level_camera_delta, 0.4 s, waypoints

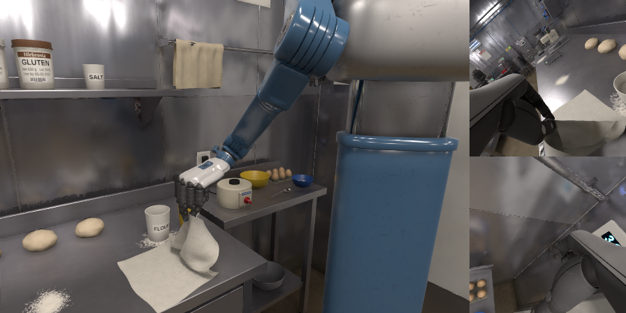R 451 -9 1689, 0 100 0, 13 0 99, 136, tips 21 -15 175, 30 148 177, 6 149 178, -18 150 173, -40 147 146. L -136 396 822, -18 98 -13, 77 22 60, 0, tips 21 -59 175, 24 -74 177, 9 -64 89, -14 -61 80, -31 -59 72. Camera 1446, 0 24 97, 100 -1 0

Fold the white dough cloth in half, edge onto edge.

R502500501500500500500 L464526466505501495500t504473489i505528486m500500500r500500500l501500500
